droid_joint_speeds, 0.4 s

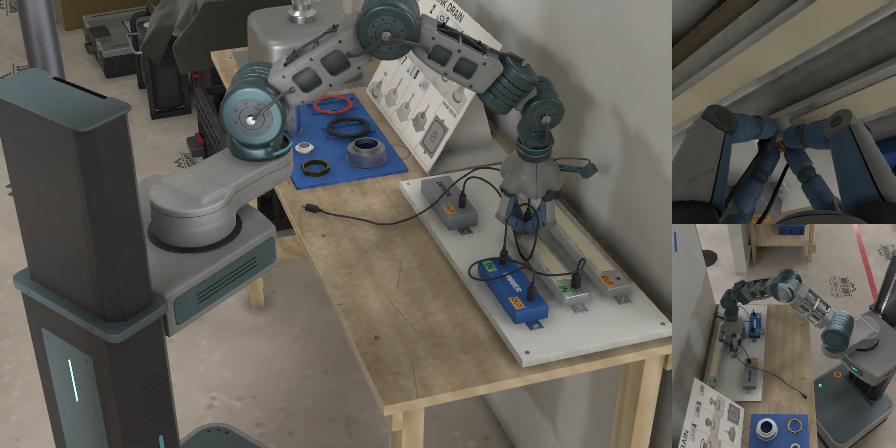R joints 1 56 48 79 -15 52 154, 531 -359 57, 13 9 -99, -94 33 -9, 18, tips 0 -24 155, 12 0 151, 0 13 152, -19 0 154. Torso joints 580. Base. Camera -936 -1148 1092, 65 55 -53, 63 -77 -2

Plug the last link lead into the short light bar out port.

[0.00, -0.01, 0.00, -0.01, 0.02, 0.01, 0.00, 0.86, 0.000, 0.000, 0.003, 0.015, 0.000, 0.010, 0.000, 0.012, 0.009, -0.005, 0.000, 0.004, 0.000, 0.000, 0.000, 0.000]
